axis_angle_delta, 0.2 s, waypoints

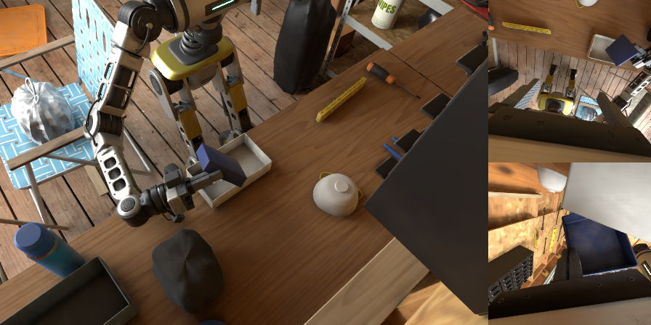R 479 -296 1021, 27 94 20, -81 33 -49, 2. L 340 -30 1297, 0 0 -100, 0 -100 0, 110. Camera 806 -531 1733, -37 37 -85, 63 78 6

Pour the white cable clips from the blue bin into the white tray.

right position: 0.1 -0.1 -0.1; rotation: 0.72 0.67 0.19 1.4; gripper: 0.0
left position: 0.0 0.0 0.0
